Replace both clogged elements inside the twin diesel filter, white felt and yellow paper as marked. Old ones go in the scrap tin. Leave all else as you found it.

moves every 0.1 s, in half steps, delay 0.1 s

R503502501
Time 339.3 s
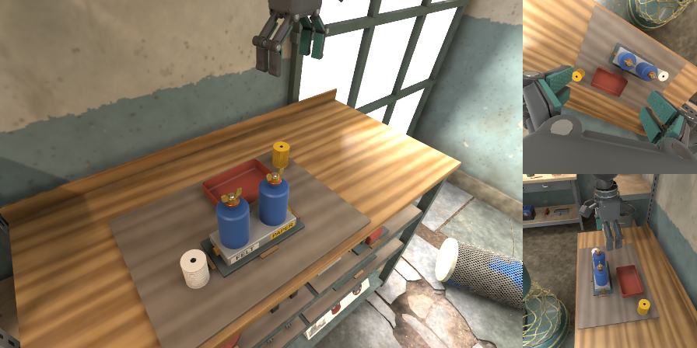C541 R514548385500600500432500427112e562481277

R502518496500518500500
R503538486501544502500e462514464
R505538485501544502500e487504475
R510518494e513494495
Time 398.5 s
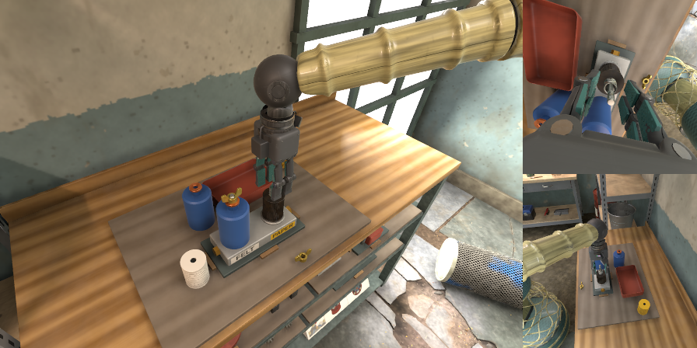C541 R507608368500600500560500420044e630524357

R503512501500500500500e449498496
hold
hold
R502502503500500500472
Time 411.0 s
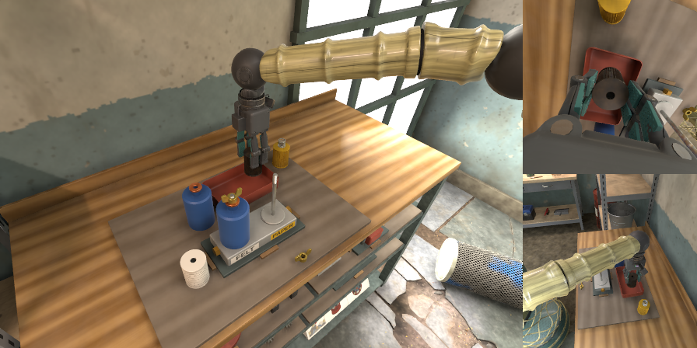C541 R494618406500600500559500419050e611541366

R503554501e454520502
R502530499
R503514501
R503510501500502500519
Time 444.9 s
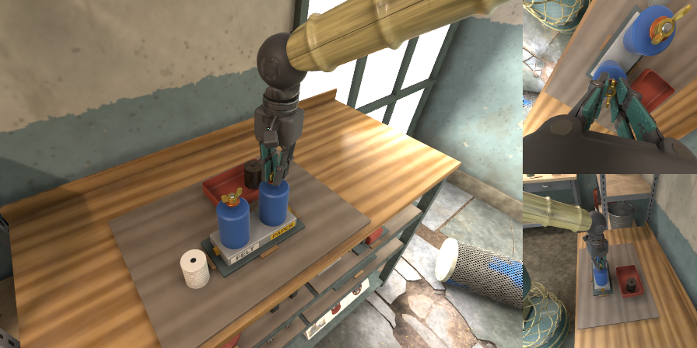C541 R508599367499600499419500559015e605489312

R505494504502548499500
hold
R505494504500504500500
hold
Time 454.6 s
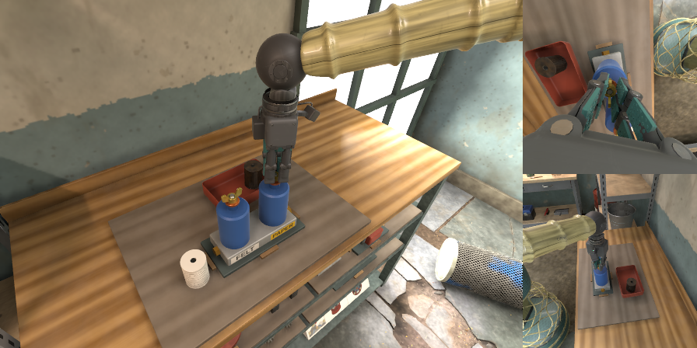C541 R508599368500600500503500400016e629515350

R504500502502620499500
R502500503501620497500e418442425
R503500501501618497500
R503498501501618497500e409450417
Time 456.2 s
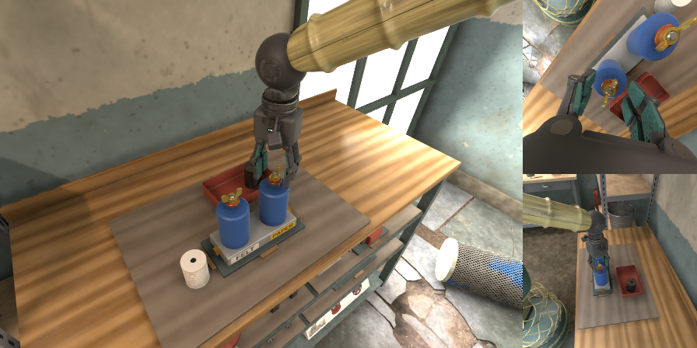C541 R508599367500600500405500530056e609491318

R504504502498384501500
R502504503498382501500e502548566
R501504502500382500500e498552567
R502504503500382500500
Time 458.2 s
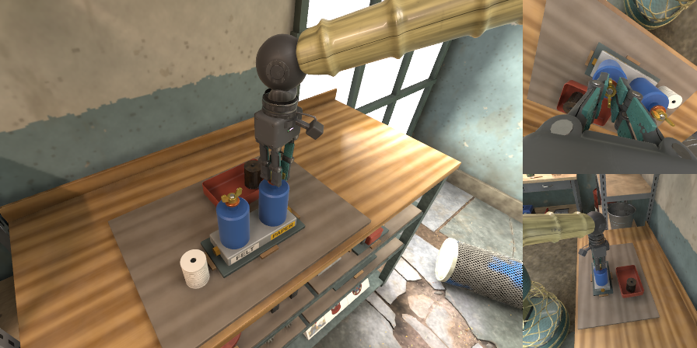C541 R508599368500600500427500432016e623504338

R503498501502618499500
R503498501502618499500e405456410
R503498501501618497500
R503498501501616497500e396470408
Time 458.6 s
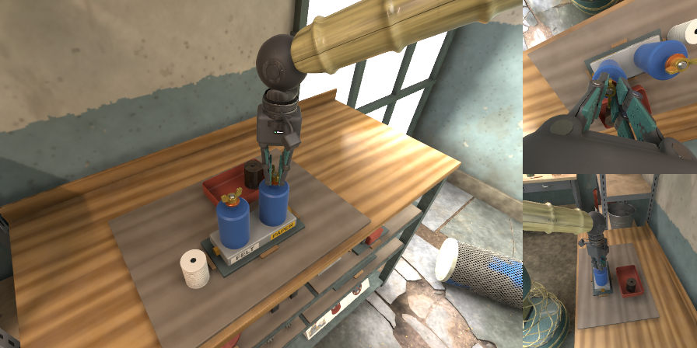C541 R508599367499600500401499513016e613493322

R503496501501598497500
R503496501502574499500
R503496501500542500500
hold
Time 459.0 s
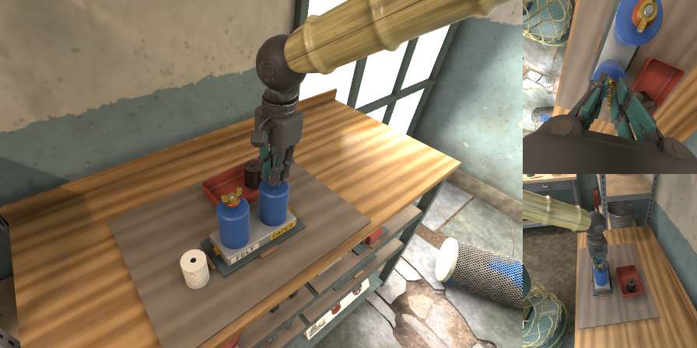C541 R508599367500600500435500576016e601488307

hold
R503496501500476500540
R503496501500448500500e494516529
R503498501500416500500
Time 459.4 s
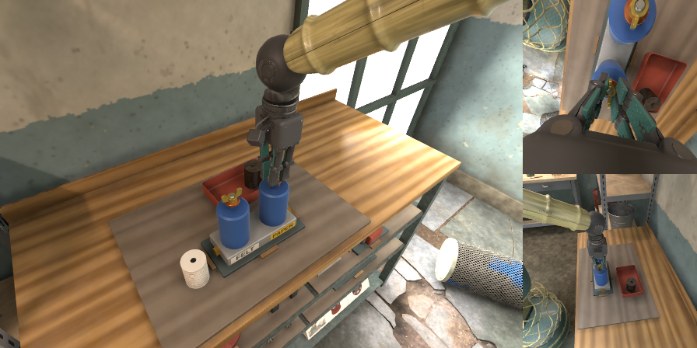C541 R508599367500600500435500576016e601487307

R505504504498394501500e518532569
R505506504497384499500e520540577
R502504503500382500500
R501504502501382502500e510546568
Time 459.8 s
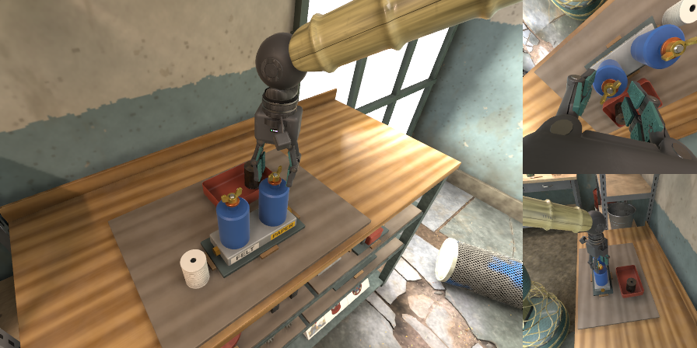C541 R508599367500600500401500513056e613493322

R503504501498382501500
R504504502498382501500e498552564
R502504503498382501500
R503504501498382501500e489554556
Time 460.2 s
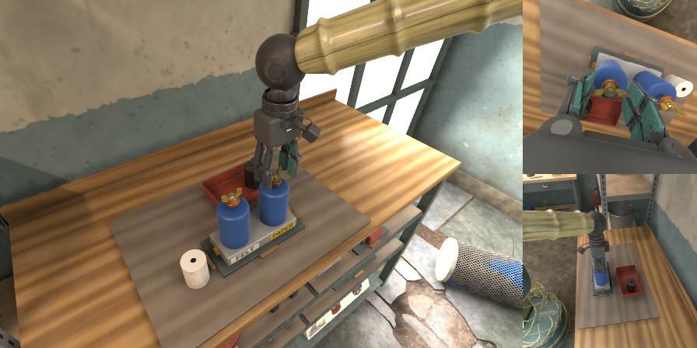C541 R508599368500600500428500431056e623504338

R503504501498382501500
R502504503499384503500e479552547
R502502503499390503500e475550545
R503504501500406500500
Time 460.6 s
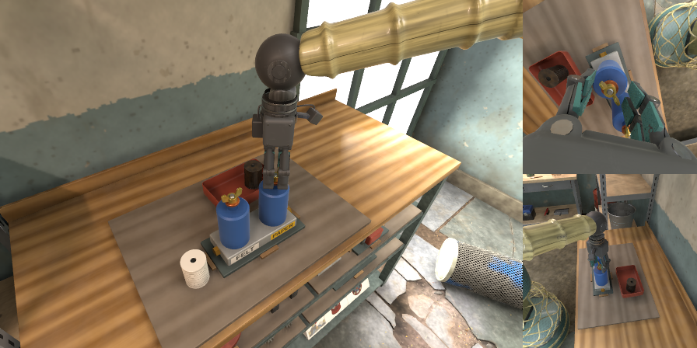C541 R508599368500600500508500400056e630516351

R503504501500428500460
R500502500500476500460e456508505
R501502502500530500460
R504504502500574500472
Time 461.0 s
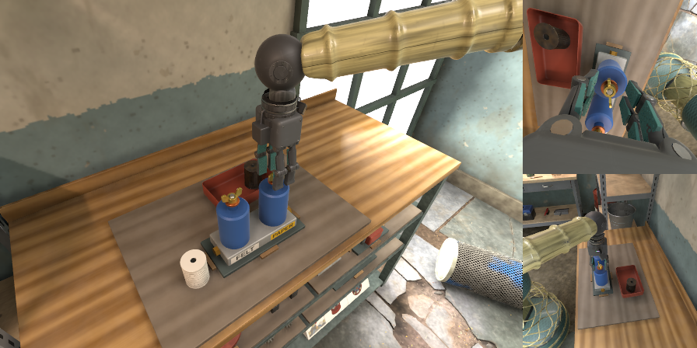C541 R508599368500600500554500416037e632523356

R504502502500600500500e439446452
R504502502501614497500e433442447
R503500501501618497493
R503500501502620499500e425438433
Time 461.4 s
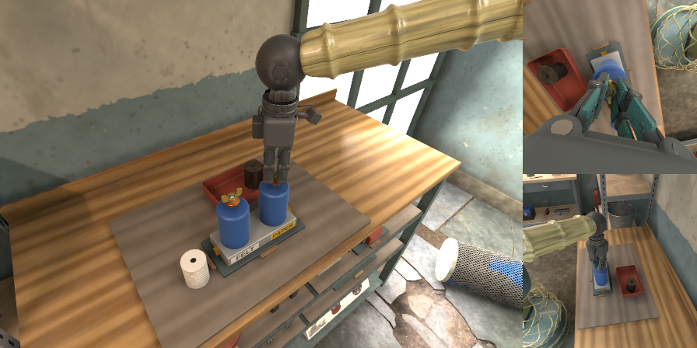C541 R508599368500600500490500401016e629514349

R503500501502620499500
R503500501501618497500e415444423
R503500501501618497500
R503498501501618497500e406450416
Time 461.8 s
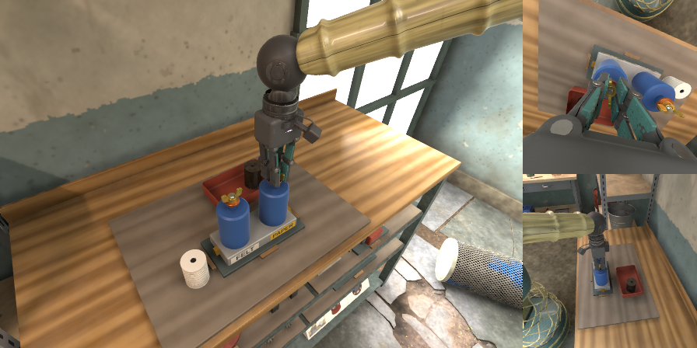C541 R508599368499600500416499445015e622502336

R503498501501618497500
R503498501501618497500
R501498502501618497500e395468409
R501496502499602498500
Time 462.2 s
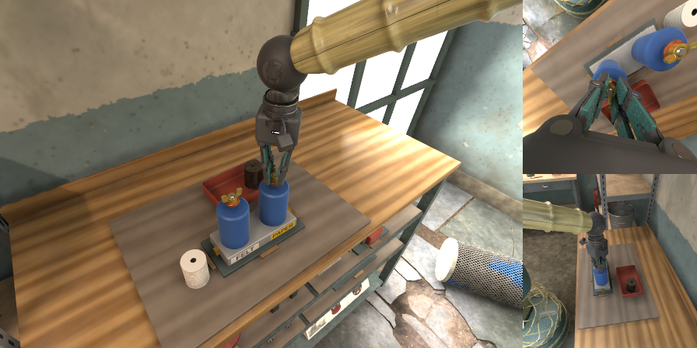C541 R508600367499600500405499531015e611492319

R501496502499578498540
R503496501500528500500
R503498501500476500500
R505504504500430500500e499522542
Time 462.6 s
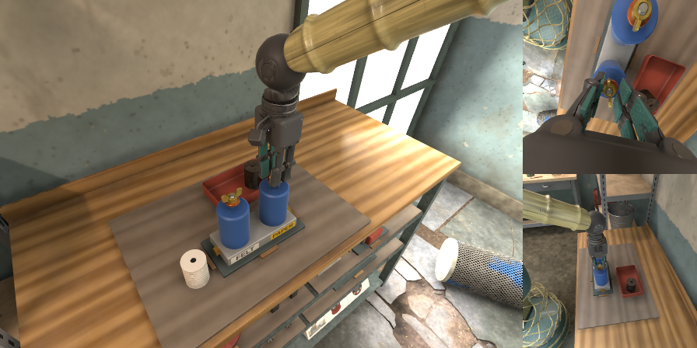C541 R508599367500600500434500575036e602488308

R503506505500398500500
R504504502500384500500e520538572
R503502501500382500500
R504502502498382501500
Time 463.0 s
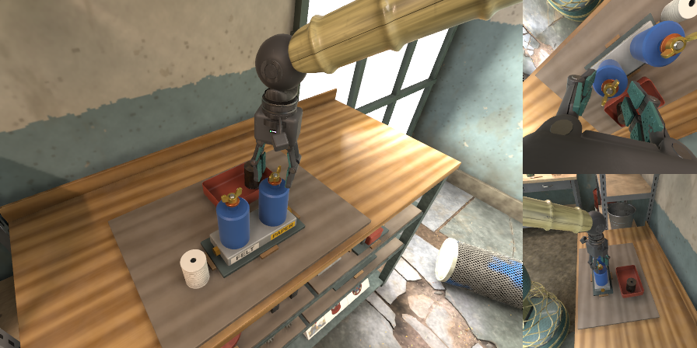C541 R508599367500600500402500517056e612493322

R502504503498382501500e506550569
R502504503498382501500
R504504502498382501500e494554560
R503504501501382502500
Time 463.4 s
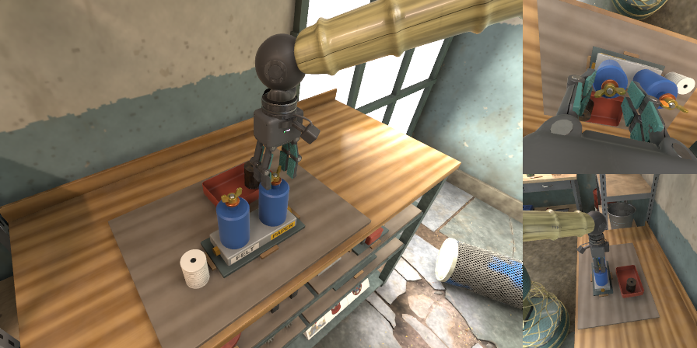C541 R508599368500600500425500434056e623503338

R503504501499382503500e484554551
R501504502498384501500
R502504503498388501500e474552546
R503504501500402500500
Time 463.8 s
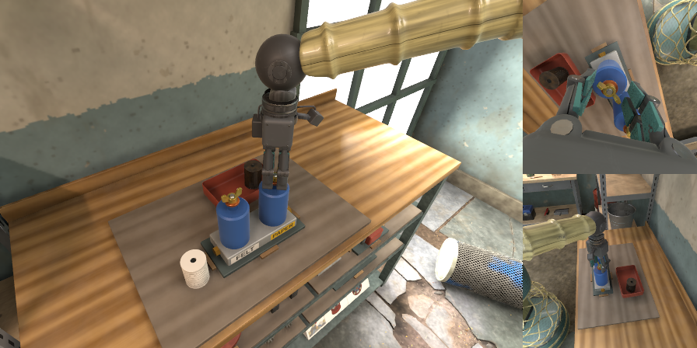C541 R508599368500600500504500400056e630516350

R504504502501420502460
R501502502498466501460e458512508
R501502502498518501460
R503502501500564500471e446466472
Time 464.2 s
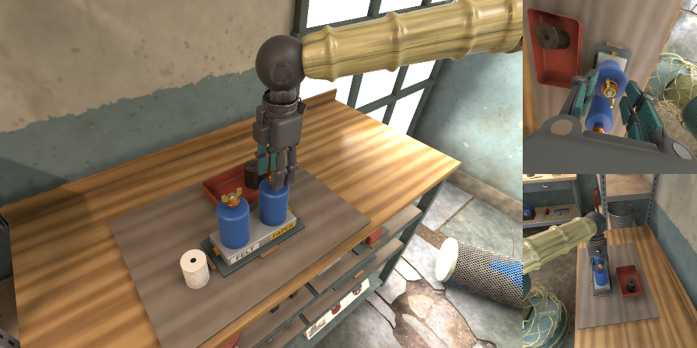C541 R508599368500600500555500416037e632523357

R503500501502596499500
R503500501501610497500e433440447
R503500501501614497500
R503500501501614497500e428442438
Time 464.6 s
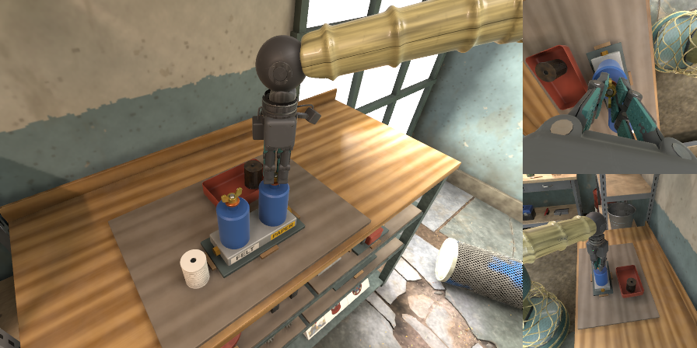C541 R508599368500600500496500400015e629515350

R503500501501614497500
R503498501501612497500e420444431
R503498501501612497500
R503498501501612497500e412450422
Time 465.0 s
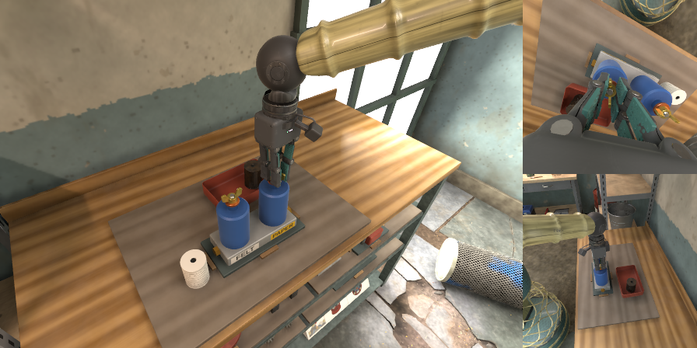C541 R508599368499600500422499437015e623504338

R503498501501612497500
R503498501501612497500e403458416
R503496501501612497500
R503496501501612497500e398470410
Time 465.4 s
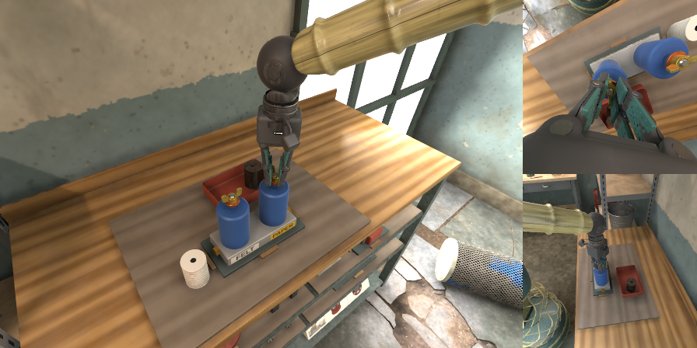C541 R508600367499600500401499516015e614494323

R502496499501612497500
R502496499499612498500e392482408
R502494499499612498500
R500494500499598498500e401498419
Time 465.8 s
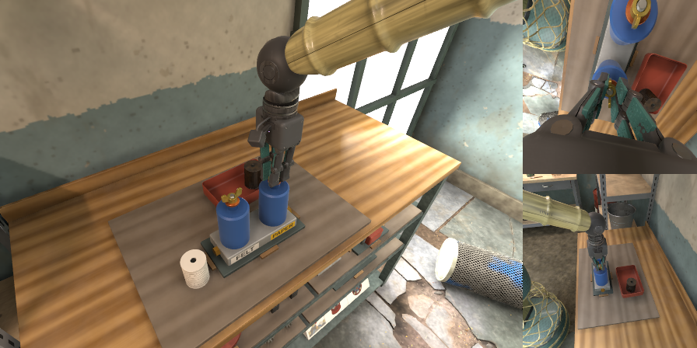C541 R508600367499600500446500584015e600487306

R502502499500496500500 B500500500
hold
hold
R502502499
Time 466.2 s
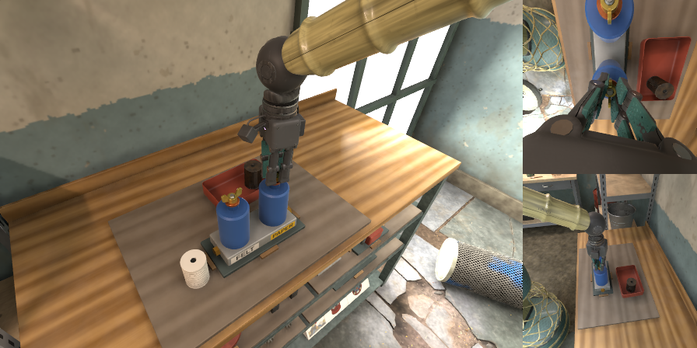C541 R508600367500600500465500594015e595486302

hold
R502502499498494501540
R502502499500494500540
R502502499500496500540
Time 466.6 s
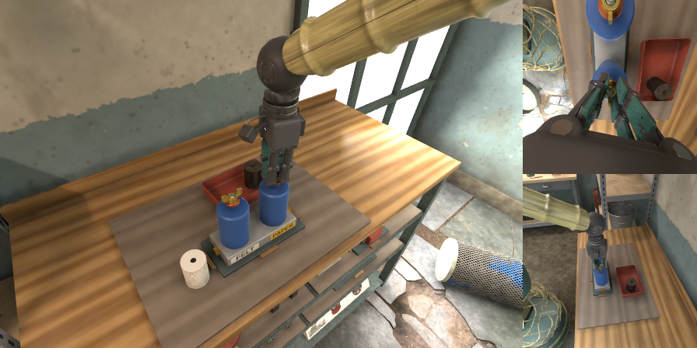C541 R508600367499600500464500593016e596487302

R503500501
hold
hold
R501502502499498498500
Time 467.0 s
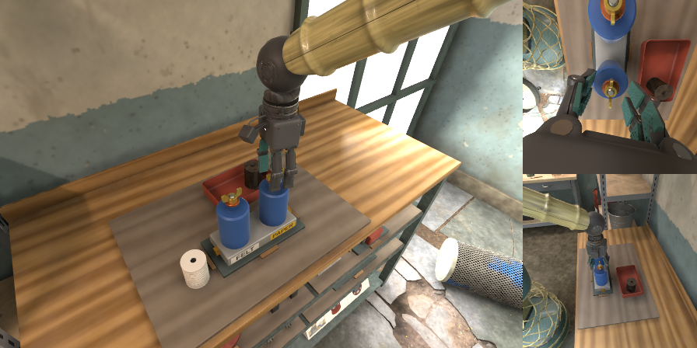C541 R508600367499600500463500593056e596486302

hold
hold
R504482502501502502500
R503462501501504502500
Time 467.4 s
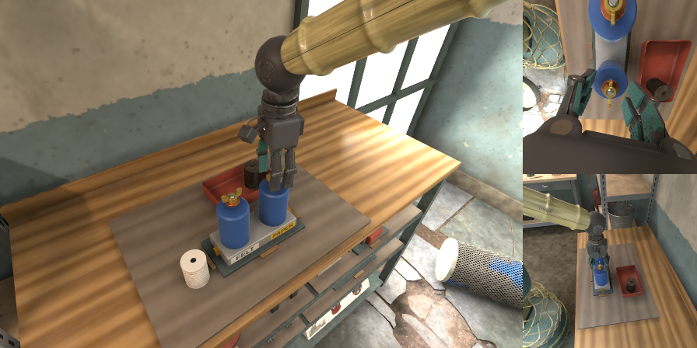C541 R508600367500600500462500593056e596487302

R503454501
R500460500
R482474490500494500500
R459488471500486500500e451510487
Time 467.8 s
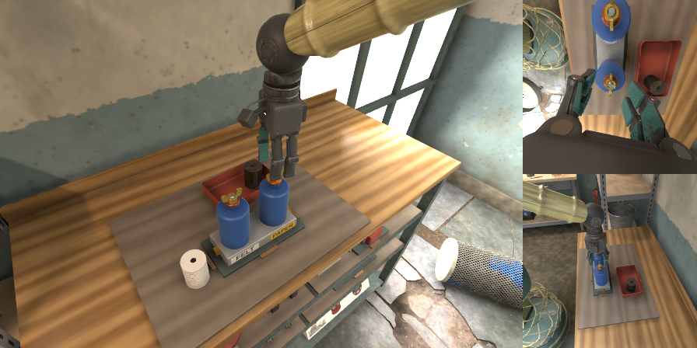C541 R508591367500600500464500593056e598485299

R431500450500476500500
R412508438500470500500e429524502
R421512445498472501500e439528518
R447510462498480501500e444524512
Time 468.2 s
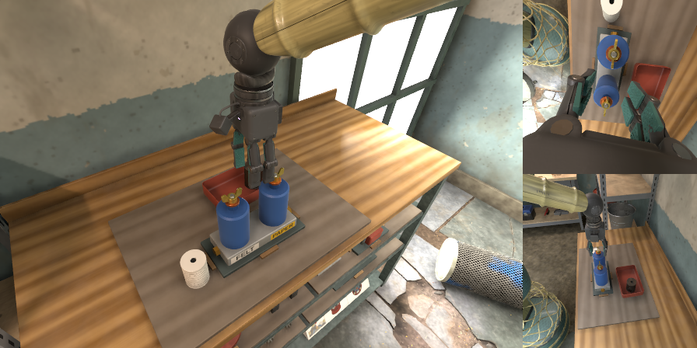C541 R494590357500600501449500586056e593486299

R475508482e449518500
R494506494
hold
R505504504
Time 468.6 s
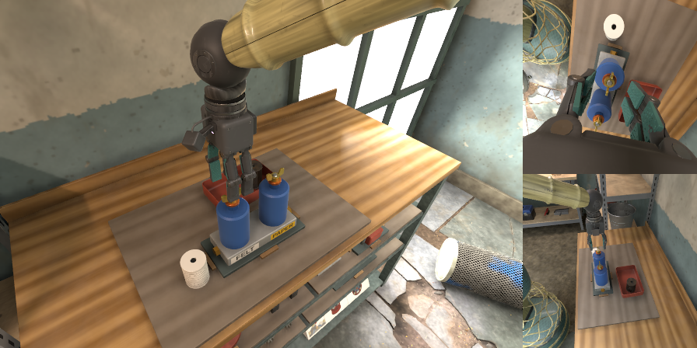C541 R486591351500600500442500581056e590488302

R504504502500498500500
hold
hold
hold
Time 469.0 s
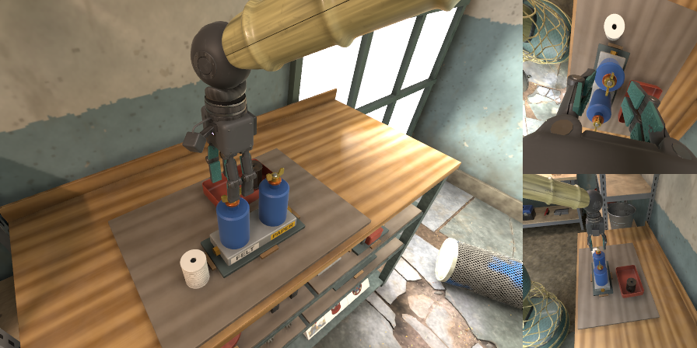C541 R486592351500600500441500581056e590488302

hold
hold
R503528501
R504550500500498500500
R504542500
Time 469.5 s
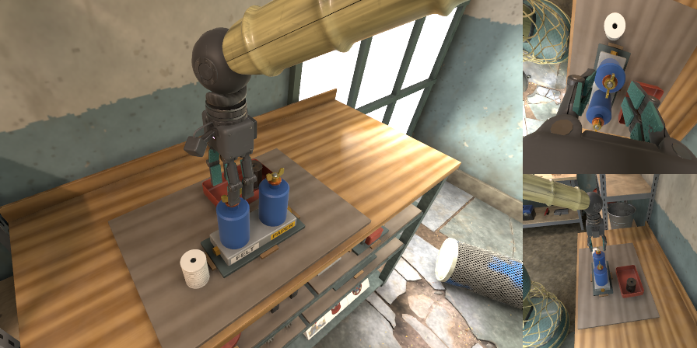C541 R486595351500600500441500581056e590488302

R503520501501498502460
R503506501501498502460
R503502501500500500460
R502502503500500500471
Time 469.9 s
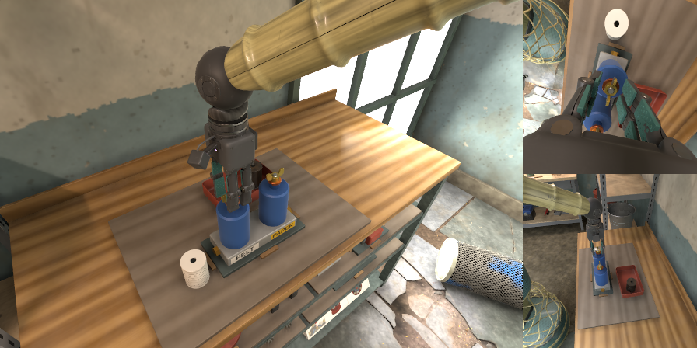C541 R487599351499600500440499580024e588489303

hold
hold
R505502501500496500500
R505502501500478500500
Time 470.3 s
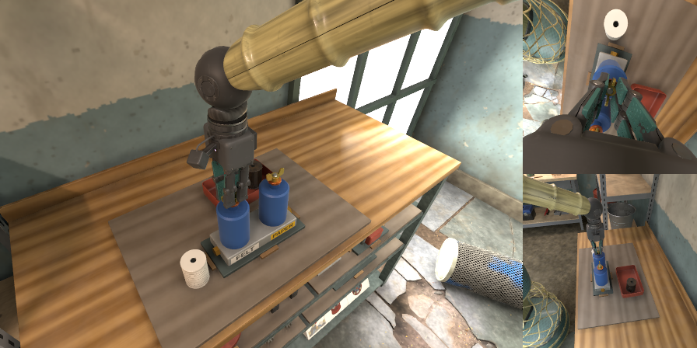C541 R486599351499600500440499580015e588489303

R505502501500452500500e484522533
R505504501500420500500
R505504501498396501500
R505504501498386501500e505544579
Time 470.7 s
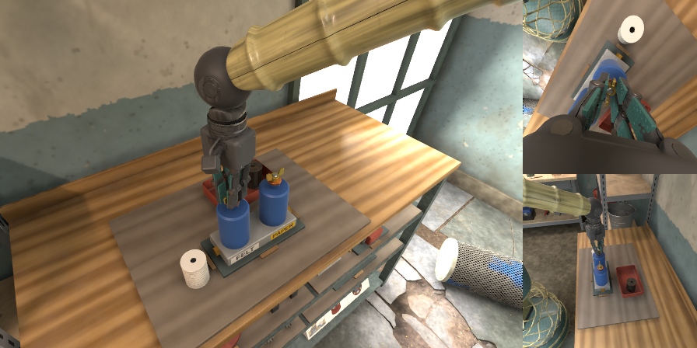C541 R486599351499600501411499546015e593491311

R505504501500384500500
R505506501500384500500e497552576
R505506501498384501500
R505506501497384499500e488560570
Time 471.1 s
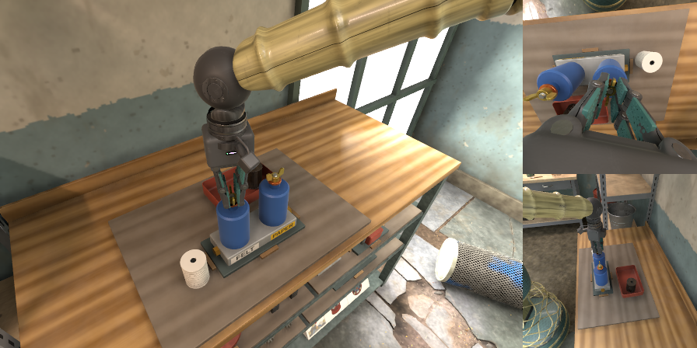C541 R486599351499600501407500463015e602499328

R505506501498382501500
R505506501498382501500e479562559
R505508501498384501500
R505508501500384500500e470562551
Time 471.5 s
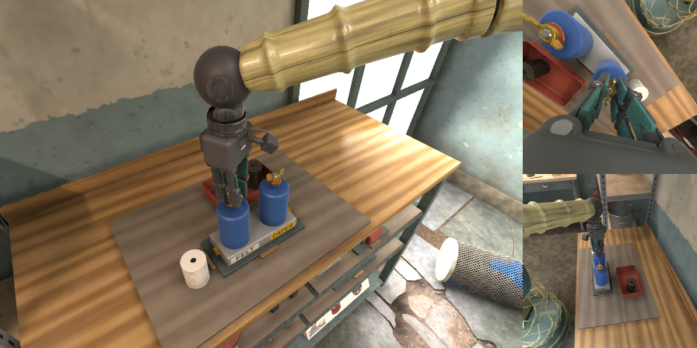C541 R486599351499600500469500405015e608511343

R505508501500384500500e466562548
R505508501498386501500e464560542
R505508501498388501500e460558535
R505508501498404501500e458550527
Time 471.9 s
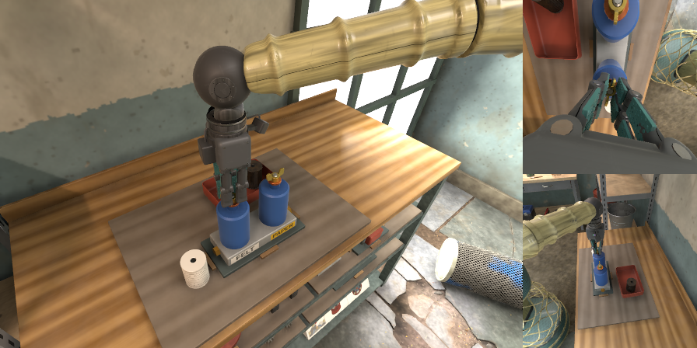C541 R486598351499600501551501414015e611523355

R505508501498428501540e455536518
R505508501499476498540e453512500
R505508501499528498539e449488481
R503502501500572500500e449466465
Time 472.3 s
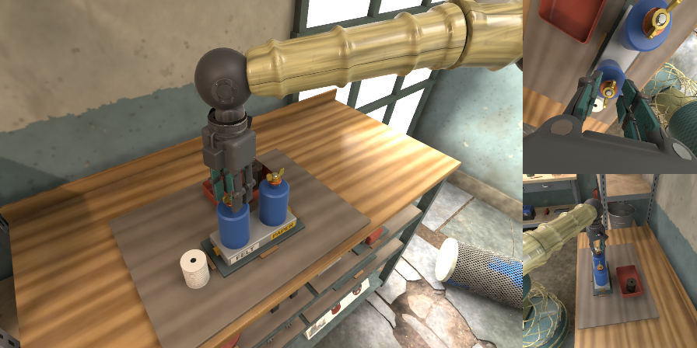C541 R487599352500600500577500437049e612530360

R500498500500600500500
R503500501500610500500e444446445
R503500501500612500500
R504500502499614498500e441448440
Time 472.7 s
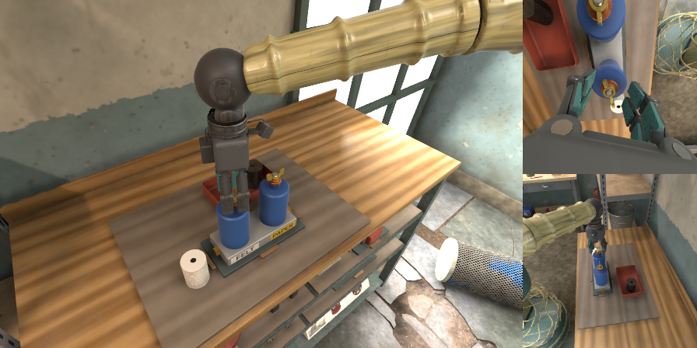C541 R486599351499600500515500401056e611521353

R502500503499618498500
R502502503500618500500e435448429
R503500501500618500500e433450426
R504498502500618500500e428454422
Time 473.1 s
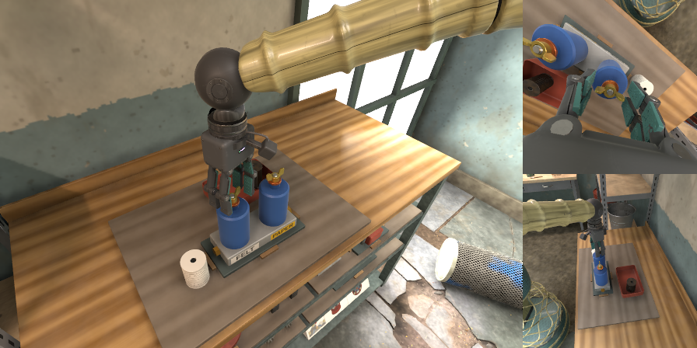C541 R486599351499600500433499426056e607509341

R504500502499618498500
R503500501499618498500e420460413
R501500502502618499500
R501500502502602499500e420474417
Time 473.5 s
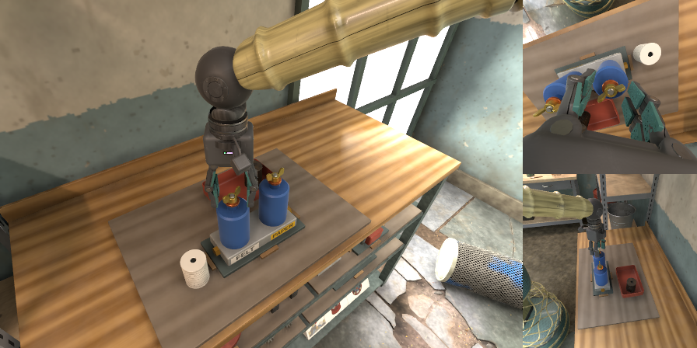C541 R486599351499600500400499506056e601498325

R503500501500580500460
R505502504498534501460
R505502504500480500460
R504502502500432500500
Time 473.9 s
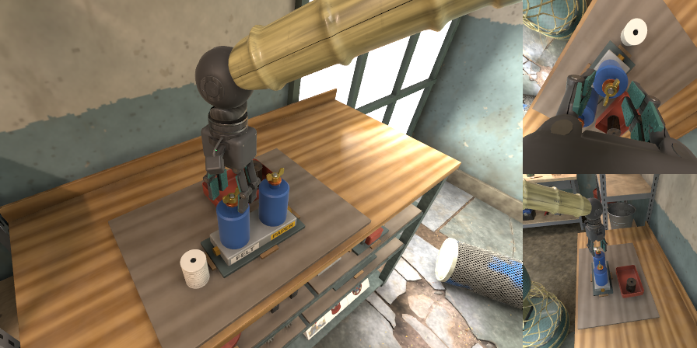C541 R487599351499600500411499546056e595492314

R503504501500400500500e494540564
R501504502500386500500
R502504503500382500463e493554571
R504504502500382500500
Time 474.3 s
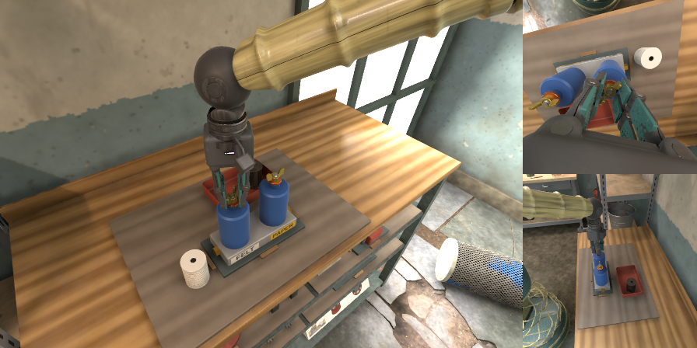C541 R486599351500600500404500474016e601498327

R505504501498382501500e487558564
R505504501498382501500
R505504501498382501493e478562557
R504504500498384501500
